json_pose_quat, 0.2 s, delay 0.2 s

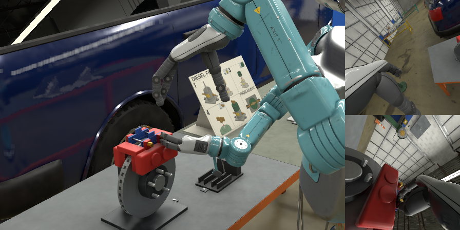R 526 -188 286, 82 -56 4, 51 77 39, 1, tips 17 39 123, 24 54 125, 4 56 124. L 417 344 609, 0 0 -100, -100 0 0, 96, tips 15 12 123, 21 -106 124, 4 -106 125. Base. Camera 377 1236 923, 8 -93 -36, -100 -7 -4
{"right": {"position": [0.526, -0.188, 0.286], "rotation": [0.718, 0.332, 0.607, -0.072], "gripper": 0.001, "thumb": [0.017, 0.039, 0.123], "index": [0.024, 0.054, 0.125], "middle": [0.004, 0.056, 0.124]}, "left": {"position": [0.417, 0.344, 0.609], "rotation": [0.000, 0.707, -0.707, 0.002], "gripper": 0.096, "thumb": [0.015, 0.012, 0.123], "index": [0.021, -0.106, 0.124], "middle": [0.004, -0.106, 0.125]}, "base": [0.000, 0.000, 0.000]}

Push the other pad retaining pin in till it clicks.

{"right": {"position": [0.530, -0.191, 0.287], "rotation": [0.718, 0.336, 0.605, -0.076], "gripper": 0.000, "thumb": [0.018, 0.062, 0.112], "index": [0.021, 0.041, 0.120], "middle": [0.005, 0.044, 0.118]}, "left": {"position": [0.420, 0.342, 0.608], "rotation": [0.001, 0.707, -0.707, 0.001]}}
